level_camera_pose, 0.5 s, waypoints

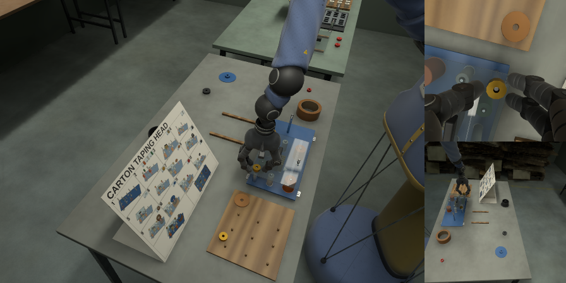R 160 802 645, 0 100 0, -97 0 23, 30, tips 0 -27 177, 15 26 178, -15 25 178. Base. Camera 903, 0 73 69, 100 0 0
R540701411500600500403500523030t500500500i500500500m500500500 B500500500

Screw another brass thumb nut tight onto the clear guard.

R540700411500600500404500527013t500510500i500491500m500493500
